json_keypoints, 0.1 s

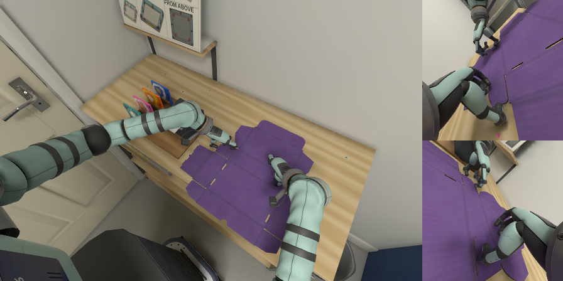R 595 -70 12, 12 16 -98, 57 80 20, 29, tips 13 11 90, 13 67 91, 5 37 62. L 560 112 3, 8 -13 -99, -49 86 -16, 29, tips 12 -10 91, 13 -68 91, 5 -36 63. Base. Camera 281 -133 646, 36 40 -84, 68 -73 -6
{"right": {"points": [581.3, -89.8, 129.3, 581.5, -89.5, 6.8, 609.3, -50.8, 16.6], "thumb": [12.9, 10.8, 90.5], "index": [13.1, 67.4, 91.4], "middle": [5.3, 36.5, 62.4]}, "left": {"points": [550.6, 128.3, 121.8, 548.1, 133.6, -0.6, 572.1, 91.0, 7.1], "thumb": [12.4, -10.0, 90.7], "index": [12.9, -67.7, 91.2], "middle": [5.4, -36.4, 62.6]}, "base": [0.0, 0.0, 0.000]}

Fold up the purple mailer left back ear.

{"right": {"points": [581.7, -89.4, 125.3, 581.8, -88.5, 2.8, 609.6, -49.6, 12.9], "thumb": [13.4, 10.6, 90.5], "index": [13.0, 67.5, 91.4], "middle": [5.5, 36.5, 62.6]}, "left": {"points": [551.8, 124.8, 123.1, 549.6, 129.4, 0.8, 573.0, 87.9, 8.4], "thumb": [13.7, -10.6, 90.4], "index": [12.7, -67.5, 91.4], "middle": [4.6, -36.4, 62.1]}}
